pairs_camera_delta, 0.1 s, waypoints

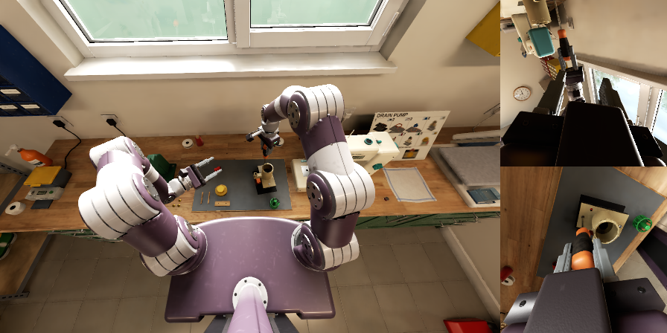R 77 -80 790, 0 49 87, 57 71 -40, 30. L -154 -3 732, 79 -49 38, -56 -83 9, 54. Base. Camera 889, 0 -52 -86

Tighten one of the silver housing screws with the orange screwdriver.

R: position x=+0 y=+1 z=+2 rotation rx=-0.6 ry=+15.4 rz=+27.3 grip=-30 | L: position x=+0 y=+0 z=+0 rotation rx=-0.4 ry=+0.0 rz=+0.0 | base forward=+0 left=-1 turn_left=+0.0
